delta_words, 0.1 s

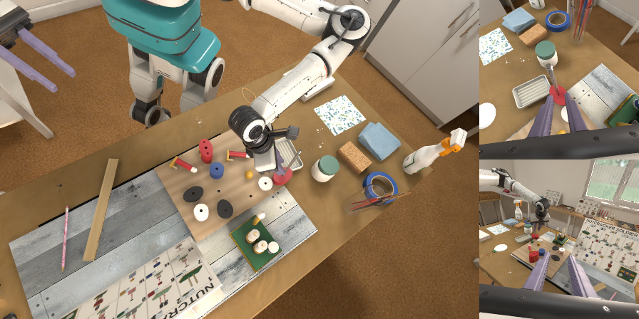R -337 464 393, 80 40 -45, -49 1 -87, 40. L 196 678 305, 50 86 2, 5 -1 -100, 25. Base. Camera 801, 10 90 43, 99 -11 0

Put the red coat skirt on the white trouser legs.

R right 0 L right 4 down 5 away 2 ccw 1 B500500500
